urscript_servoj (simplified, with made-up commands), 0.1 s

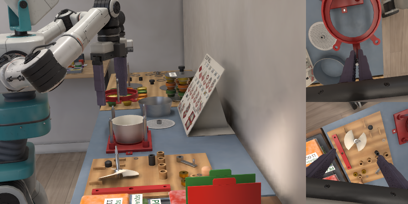R joints 117 75 -83 119 -66 114 -88, 326 -339 268, 0 0 -100, 66 75 0, 110. L joints 118 47 -105 103 -71 92 -48, 444 224 202, 0 1 -100, -98 22 0, 7. Torso joints 374. Base. Camera 150 -1562 571, 23 94 -26, 97 -25 -4
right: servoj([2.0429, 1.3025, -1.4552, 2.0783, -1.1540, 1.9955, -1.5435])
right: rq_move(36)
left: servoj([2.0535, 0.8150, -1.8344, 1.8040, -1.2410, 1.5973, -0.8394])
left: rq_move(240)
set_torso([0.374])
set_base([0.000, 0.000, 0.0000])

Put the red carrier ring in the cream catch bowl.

right: servoj([2.0448, 1.3023, -1.4539, 2.0773, -1.1519, 1.9970, -1.5432])
left: servoj([2.0461, 0.6810, -1.8102, 1.8005, -1.1996, 1.5541, -0.7177])
left: rq_move(255)
set_base([0.000, 0.000, -0.0004])
